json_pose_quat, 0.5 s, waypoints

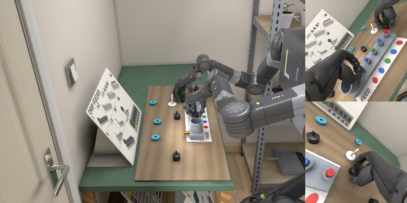R 468 -385 33, 0 0 -100, 99 -14 0, 38, tips 16 20 124, 24 72 125, 6 72 125, -10 40 66, -21 39 59. L 434 -123 92, 0 0 -100, -89 47 0, 24, tips 15 -26 124, 24 -65 125, 6 -65 125, -10 -43 56, -22 -42 51. Base. Camera 565 1095 843, 4 -87 -49, -100 -1 -7
{"right": {"position": [0.468, -0.385, 0.033], "rotation": [0.001, -0.753, -0.658, 0.002], "gripper": 0.038, "thumb": [0.016, 0.020, 0.124], "index": [0.024, 0.072, 0.125], "middle": [0.006, 0.072, 0.125], "ring": [-0.010, 0.040, 0.066], "little": [-0.021, 0.039, 0.059]}, "left": {"position": [0.434, -0.123, 0.092], "rotation": [0.000, 0.517, -0.856, 0.000], "gripper": 0.024, "thumb": [0.015, -0.026, 0.124], "index": [0.024, -0.065, 0.125], "middle": [0.006, -0.065, 0.125], "ring": [-0.010, -0.043, 0.056], "little": [-0.022, -0.042, 0.051]}, "base": [0.000, 0.000, 0.000]}

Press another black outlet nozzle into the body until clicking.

{"right": {"position": [0.469, -0.385, 0.032], "rotation": [0.000, -0.753, -0.657, 0.002], "gripper": 0.021, "thumb": [0.015, 0.028, 0.124], "index": [0.024, 0.062, 0.125], "middle": [0.006, 0.062, 0.125], "little": [-0.021, 0.039, 0.060]}, "left": {"position": [0.434, -0.123, 0.091], "rotation": [0.002, 0.524, -0.852, 0.000], "gripper": 0.009, "thumb": [0.016, -0.043, 0.120], "index": [0.023, -0.058, 0.123], "middle": [0.006, -0.056, 0.122], "little": [-0.021, -0.041, 0.052]}}
